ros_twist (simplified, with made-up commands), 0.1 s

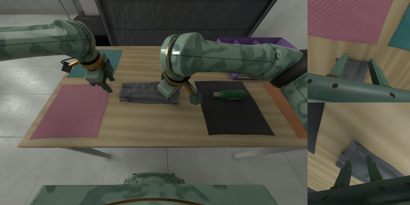R 476 -73 70, 27 -7 -96, -68 70 -23, 34. L 535 190 58, 16 -6 -99, 99 0 16, 50. Base. Head 0 57. Camera 220 0 401, 54 0 -84, 0 -100 0

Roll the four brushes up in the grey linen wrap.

right_twist: {linear: {x: 0.029, y: 0.050, z: 0.015}, angular: {x: 0.14, y: 0.19, z: -0.62}}
right_gripper: {position: 0.034}
left_twist: {linear: {x: 0.000, y: 0.000, z: 0.000}, angular: {x: 0.00, y: 0.00, z: 0.00}}
left_gripper: {position: 0.050}
cmd_vel: {linear: {x: 0.000, y: 0.000}, angular: {z: 0.00}}
head: {pan: 0.00, tilt: 0.00}
